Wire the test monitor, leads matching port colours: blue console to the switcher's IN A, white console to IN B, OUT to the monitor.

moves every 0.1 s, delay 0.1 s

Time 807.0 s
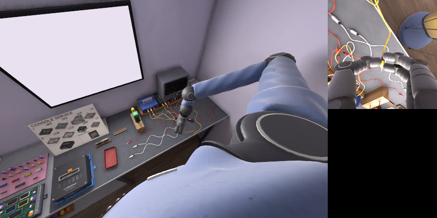C552 R523700352491600502480500402002t500487659i515510661m485513661e632571365 E471552

R472528475500475501500e470522516
R474531476500475501500e467522515
R475534478500476501500
R482536482500480500500
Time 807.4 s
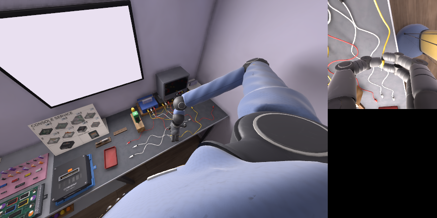C552 R512714342491600498518500402002t500487659i515510661m485513661e616581374 E471552

R489534489500486500500
R496527495500491501500
R500519498500496501500
R500509499500499501500
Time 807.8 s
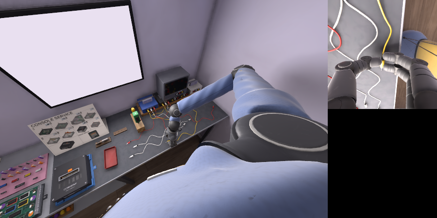C552 R508728338491600496537500407002t500487659i515510661m485513661e607592376 E471552

hold
hold
hold
hold
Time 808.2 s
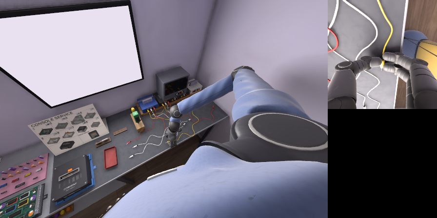C552 R507729338491599496537500407002t500487659i515510661m485513661e607593376 E471552

R500499499
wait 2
R500499499501500500500m500483490
Rt500514490i500489492m500487492
Rt500504496i500499496m500496496
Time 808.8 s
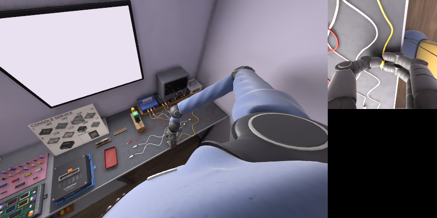C552 R508729338490599497537500407002t500487659i515510661m485513661e608593376 E471552

R499498499t500495500i500507499m500504499
R499496499t500493500i500509499m500506499
R499496499t500492501i500509501m500506500
R500497499t500496501i500504501
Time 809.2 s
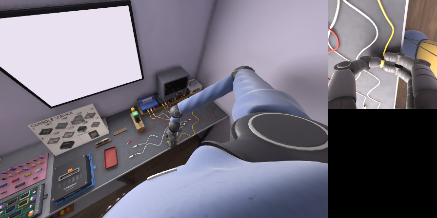C552 R507729338490599497537501407009t500484658i515515659m485515660e608593376 E471552

Rt500499500m500501500
hold
hold
R499492498
R499484499501502500500
